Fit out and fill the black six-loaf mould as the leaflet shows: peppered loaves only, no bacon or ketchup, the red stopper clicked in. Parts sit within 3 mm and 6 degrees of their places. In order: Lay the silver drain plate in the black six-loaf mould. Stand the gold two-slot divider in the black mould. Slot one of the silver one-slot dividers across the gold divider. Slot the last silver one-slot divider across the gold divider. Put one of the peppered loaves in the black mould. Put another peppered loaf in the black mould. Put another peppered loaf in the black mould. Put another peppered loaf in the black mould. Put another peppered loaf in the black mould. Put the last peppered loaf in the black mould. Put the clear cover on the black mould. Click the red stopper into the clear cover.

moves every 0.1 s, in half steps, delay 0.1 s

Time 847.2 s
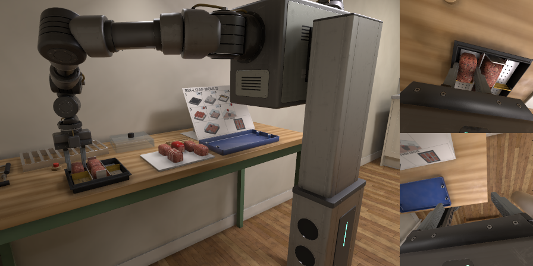C514 R605520595500600500580500560110e655429564 L390580449499600500584500555035e418479404

hold
hold
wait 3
L501488498
L501466498
L514450508
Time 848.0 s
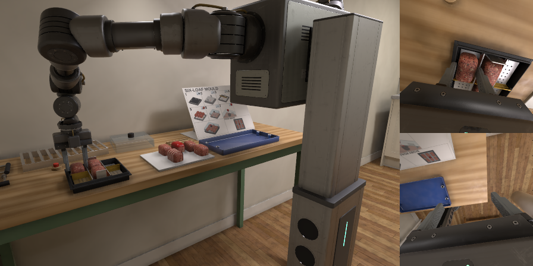C514 R605520595500600500580500560110e655429564 L390579449499600500584500555046e418479404

L537444527e501466498
L561454546e500474513
L576470559e498484524
L585488563e497494536
L587496567500500497500
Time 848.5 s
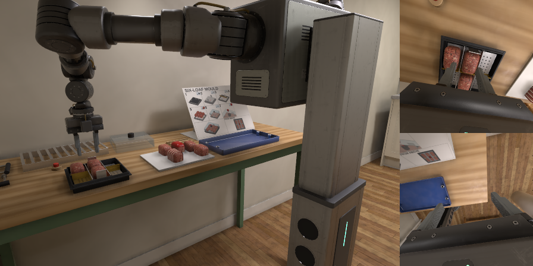C514 R605520594500600500580500560110e655429564 L400568457499600500584501555046e418473404

L581500568
L575500576
L570500582
L568500585
L569500584e513498592
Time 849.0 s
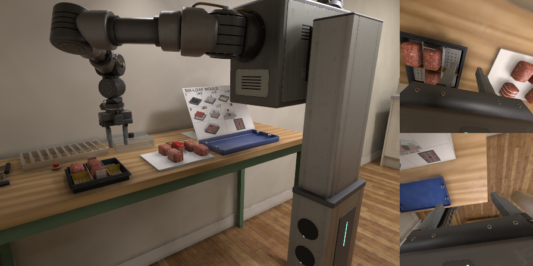C514 R605520594500600500580500560110e654428564 L421567475500600500584500555046e418473421

L573500582e517496593
L576500574e521498589
L585500563
L591498547
L594500530
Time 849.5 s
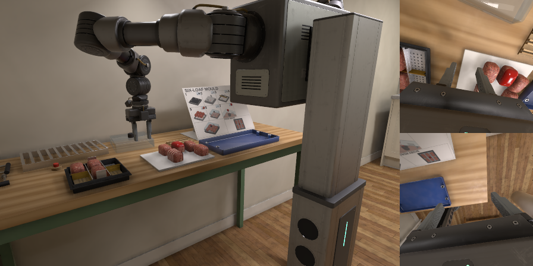C514 R605520595500600500580500560110e654429564 L440567495500600500584500555046e422472443

L583502515
L565502506
L540502501
L518502499
hold
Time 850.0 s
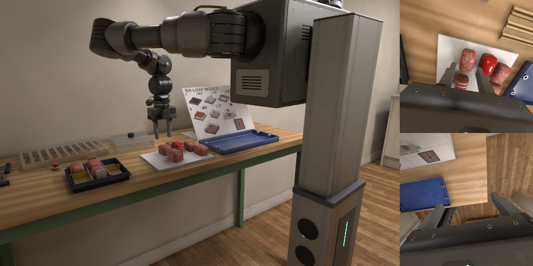C514 R605520595500600500580500560110e654429564 L459568500500600500584500555046e427474455

hold
hold
hold
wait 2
L498516499498502499500
L497534500
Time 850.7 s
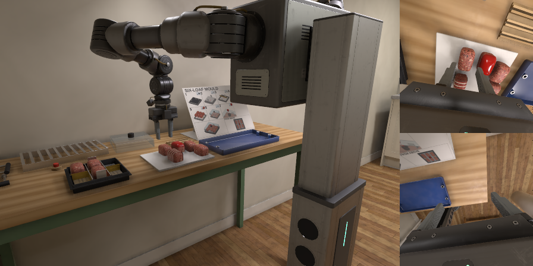C514 R605520595500600500580500560110e654429564 L459568500500600500584500555046e427474455

L497544500
L499544502500502500500
L500540500
L501532498
L500518500
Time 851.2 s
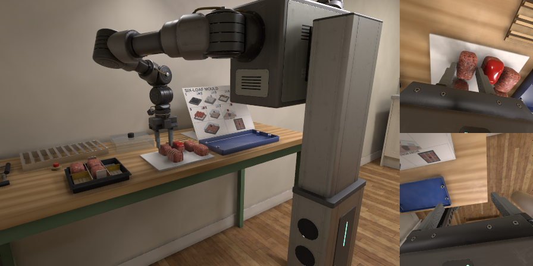C514 R605520595500600500580500560110e655429564 L459579500501600499585500553046e427482456

hold
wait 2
L500500500500500500497
L500500500500500500496e502494504
hold
L498500499500500500497
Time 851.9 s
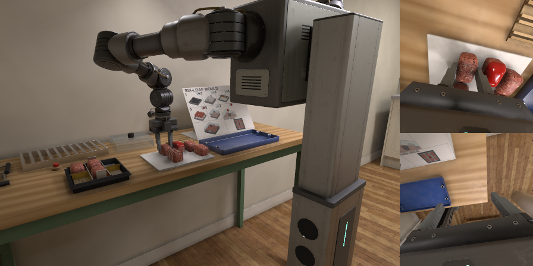C514 R605520595500600500580500560110e654428564 L459580500501600499585500553042e428483456

hold
hold
L500500500500500500497
hold
hold
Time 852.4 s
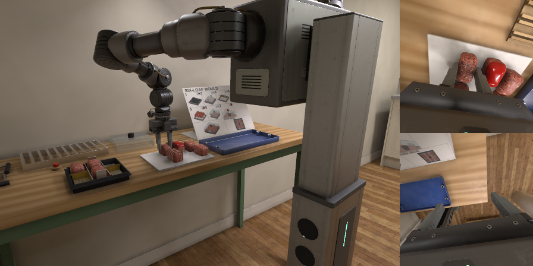C514 R605520595500600500580500560110e654428564 L459580500501600499585500553037e428482457

hold
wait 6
L501478498
L498456499
L485434496
L468428492
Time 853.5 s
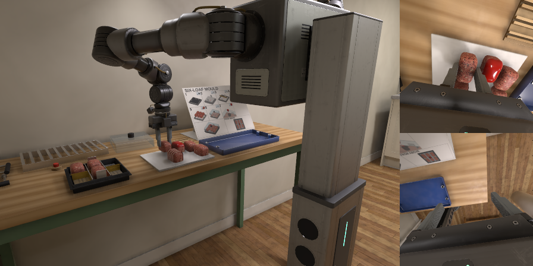C514 R605520595500600500580500560110e654428564 L458574500501600499585500553037e427479456

L441442481
L417466469
L405486455500498500500
L407496446e479490424
L413500436e480492417
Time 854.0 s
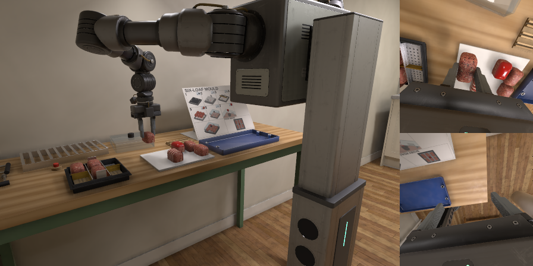C514 R605520595500600500580500560110e655428564 L441564492501600500584500554037e422471442

L422498427502500501500e483496412
L434498419e487498410
L441502414
L439504420
L437510431
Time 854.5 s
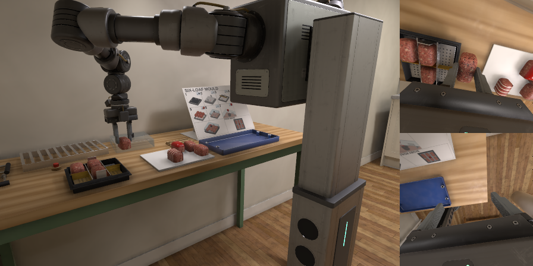C514 R605520595500600500580500560110e655429564 L422564473500600500584499554037e418470420

L446514452
L463516470499498502500
L482510488
L495504496
hold
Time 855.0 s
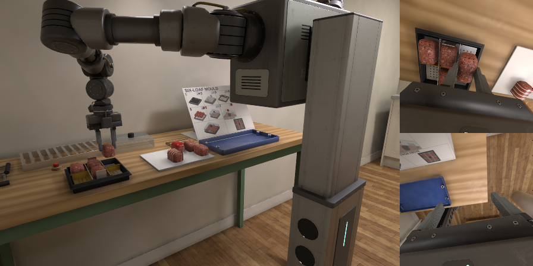C514 R605520595500600500580500560110e655429564 L412568463500600500584500555037e418473409

hold
hold
hold
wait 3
L503512500
L503524500
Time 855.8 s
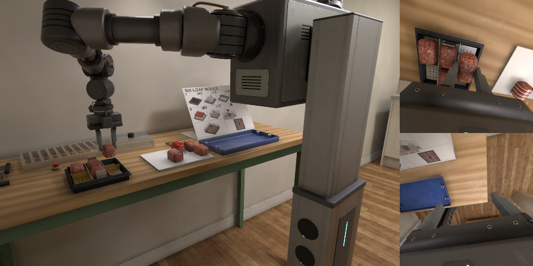C514 R605520595500600500580500560110e654428564 L412568463500600500584500555037e418473409

L503534500
L500536500
L500534500
L500528500
L500522500
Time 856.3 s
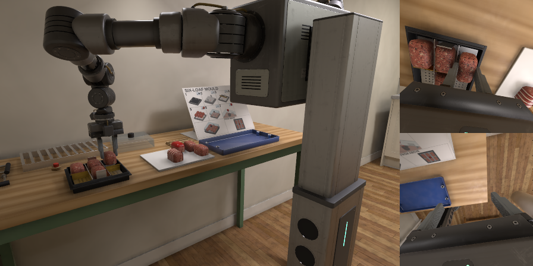C514 R605520595500600500580500560110e655428564 L413576463500600500584500555037e418477411

L500518500
L500510500
L500504500
hold
hold
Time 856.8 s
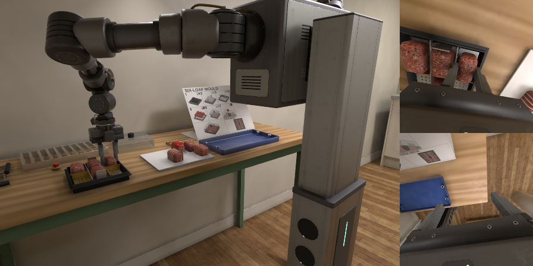C514 R605520595500600500580500560110e655428564 L413580464500600500584500555037e418479412

hold
L501500498500500500509
hold
hold
L500498500
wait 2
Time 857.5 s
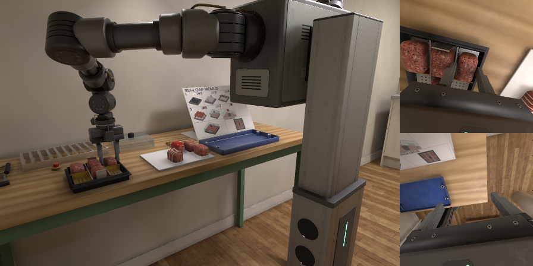C514 R605520595500600500580500560110e655428564 L413580463500600500584500555046e418479411

L500488500
L500466500
L512448514e500470503
L534442538e500464526
L551454564
L559474583500502500500
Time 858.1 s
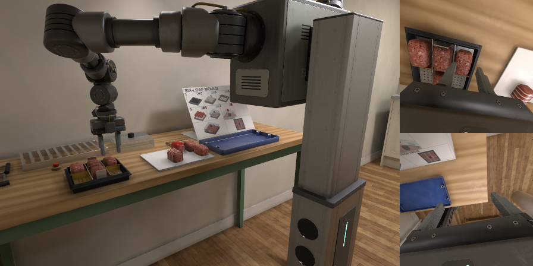C514 R605520594500600500580500560110e654428564 L415571467500600500584500555046e418474413

L564490593
L568498591
L572500583
L580500579e522496594
L585500573
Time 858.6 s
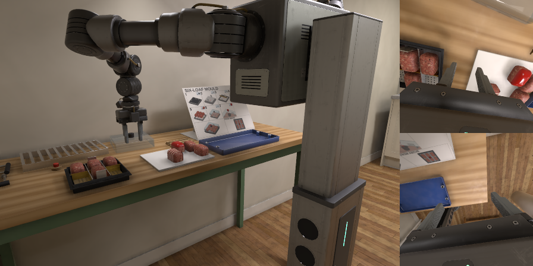C514 R605520595500600500580500560110e654428564 L432567489500600500584500554046e420473435

L590498567501502498500
L595500558
L599500546
L606500531
L611500512500502500500
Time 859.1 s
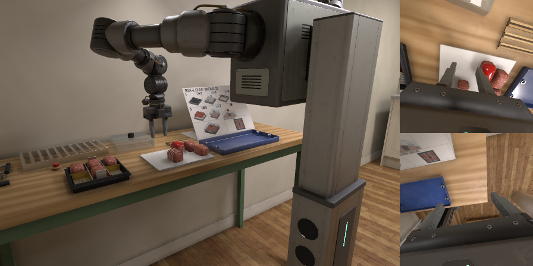C514 R605520595500600500580500560110e654428564 L456567505500600500584500554046e428474457

L611500496e543490565
L611500484e544476563
L605498471e542486557
L601498463e544502553
L584504460e536508544
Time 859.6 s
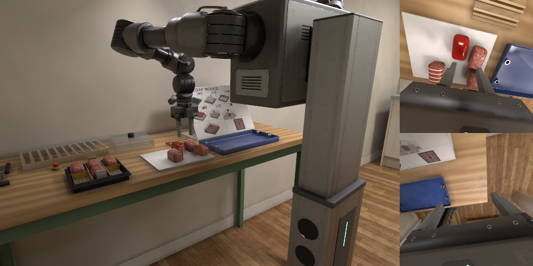C514 R605520595500600500580500560110e654428564 L484567504500600501585500553046e438472473

L562502468
L538502479
hold
L503500497
hold
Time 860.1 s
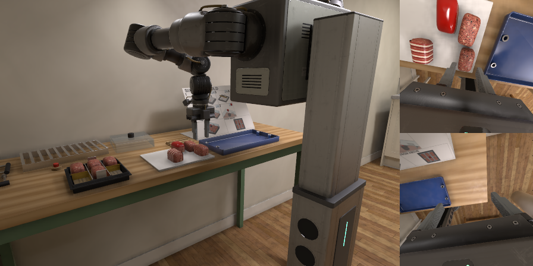C514 R605520595500600500580500560110e654428564 L498568497500600501585500553046e445473481

hold
hold
hold
hold
L500516500
L498534499500498500500
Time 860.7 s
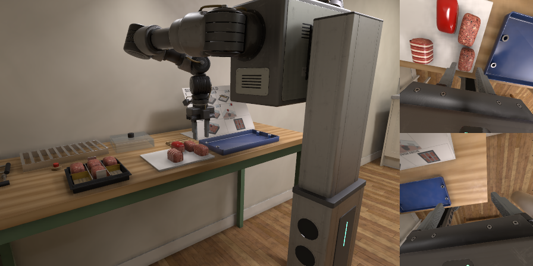C514 R605520595500600500580500560110e654428564 L498568497500600501585500553046e445473481

L498544499
L499544502
L500540500
L500532500
L501518498
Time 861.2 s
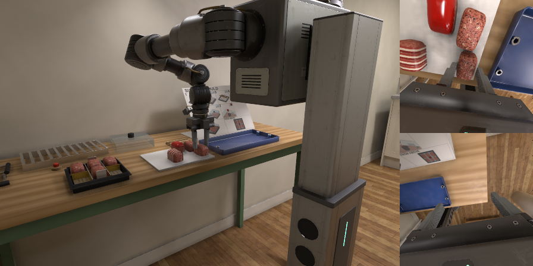C514 R605520595500600500580500560110e654428564 L498579497500600500584500554046e446482481

hold
hold
L498500499
hold
L500500500500500500497
L500500500500500500496
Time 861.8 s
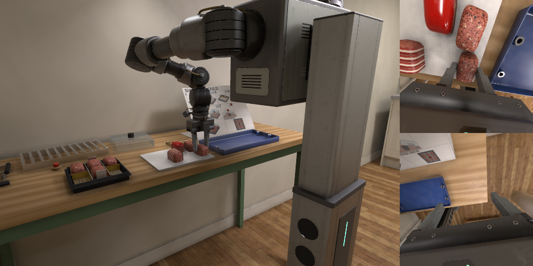C514 R605520595500600500580500560110e654428564 L498580497500600501584500554046e446484481

hold
L500500500500500500497
hold
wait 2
L500500500500500500497
L500500500500500500496
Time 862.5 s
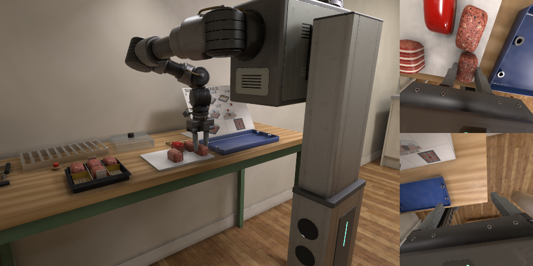C514 R605520595500600500580500560110e654428564 L498580497500600500584500554038e446484481

hold
hold
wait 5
L500476500
L497450500
L480430509
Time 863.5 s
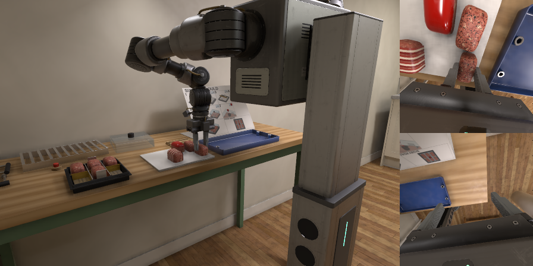C514 R605520595500600500580500560110e654428564 L498579497500600500584500554035e446483481

L461428517
L431444529
L407470533e457464445
L392490532498498499500e457482442
L388496525e463488444
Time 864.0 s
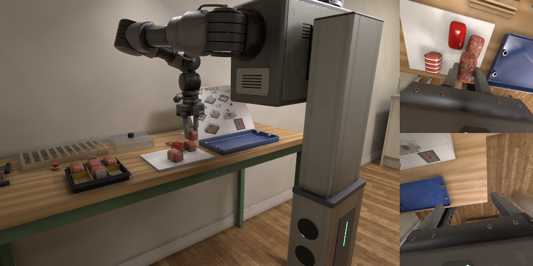C514 R605520595500600500580500560110e655428564 L482564503500600500584500554035e436469470

L388498512
L389500498
L389500482
L393500468
L398500451
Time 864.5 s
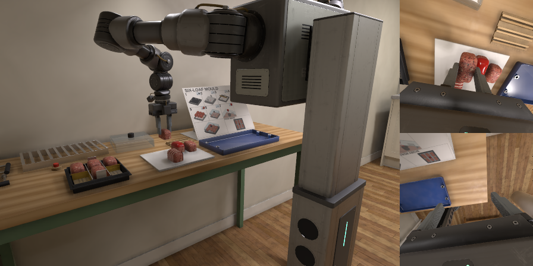C514 R605520595500600500580500560110e655428564 L456564504501600500584500554035e428469457

L404498438
L412498427e472492411
L419498422e478494413
L424500416e481496408
L425500411500498503500e485500406
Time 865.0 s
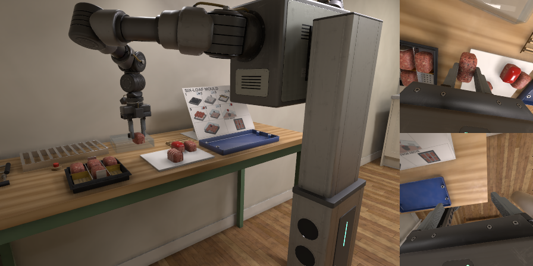C514 R605520595500600500580500560110e655428564 L430564486501600500584499554035e419468430

L431500406e489502402
L438498404e495502404
L445500399
L451498399
L456498398
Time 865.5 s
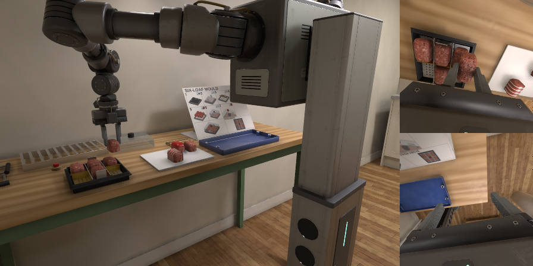C514 R605520595500600500580500560110e655429564 L415564464500600500584500555035e418468410

L460500393
L466504396
L468510402
L468516428
L470518458
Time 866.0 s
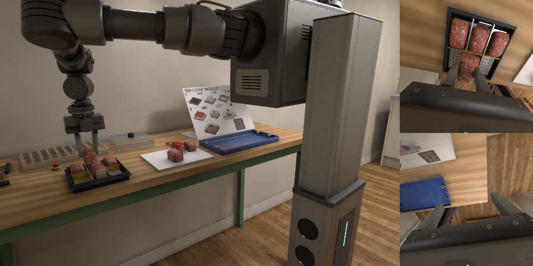C514 R605520594500600500580500560110e655428564 L405565438500600500584500555035e422473385

L480512484
hold
hold
hold
hold
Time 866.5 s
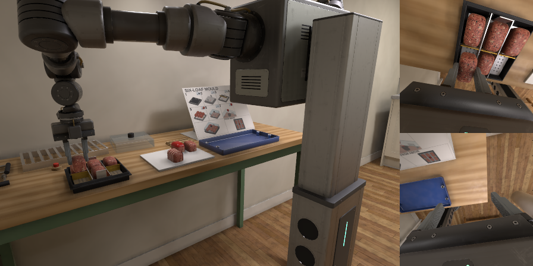C514 R605520595500600500580500560110e655428564 L400568432500600500584500555035e423474382

hold
hold
hold
hold
L500498500
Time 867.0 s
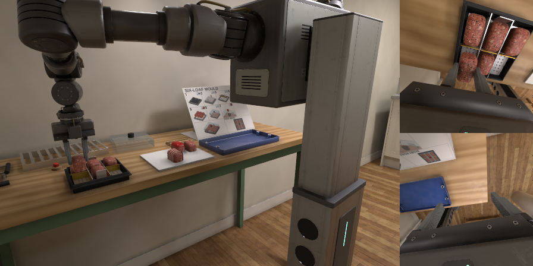C514 R605520595500600500580500560110e654428564 L400568432500600500584500555035e423474382

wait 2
L500512500498498499500
L503524500
L503534500
L500536500
L500534500
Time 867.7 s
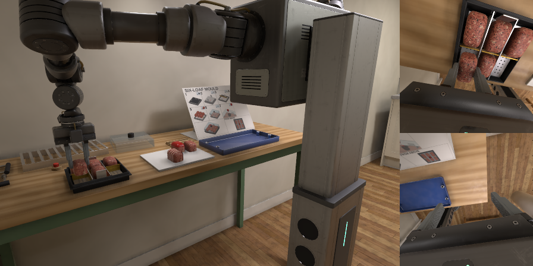C514 R605520595500600500580500560110e654428564 L401572432500600499583500556035e423475384

L500528500
L501522498e500518503
L500516500
L501510498
hold
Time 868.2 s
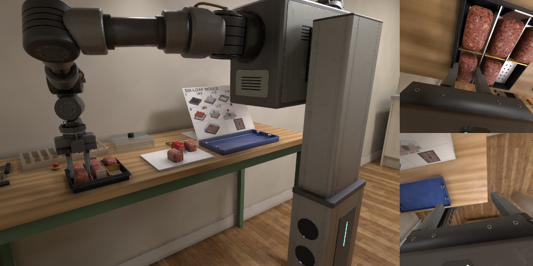C514 R605520595500600500580500560110e655429564 L401579432501600499583500556035e422479385

L500500500
hold
hold
L500500500500500500510
hold
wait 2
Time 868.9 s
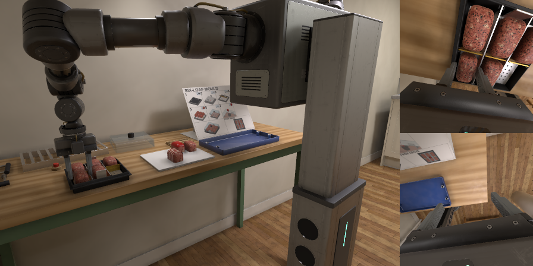C514 R605520595500600500580500560110e654429564 L400580432500600499583500556045e422479385

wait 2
L500488500
L501466498
L512448514500502500500
L529444541
L539454573500502500500
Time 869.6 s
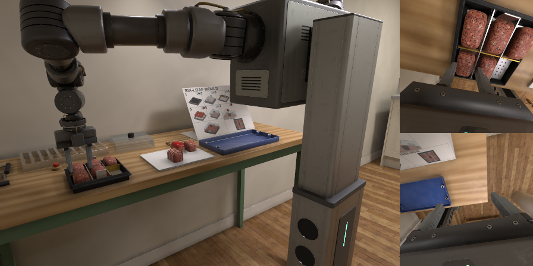C514 R605520594500600500580500560110e654429564 L403571436500600500584500555045e422476385

L539472595500502500500
L537490604500504500500
L537498604
L543500603500502500500
L549500598500504500500
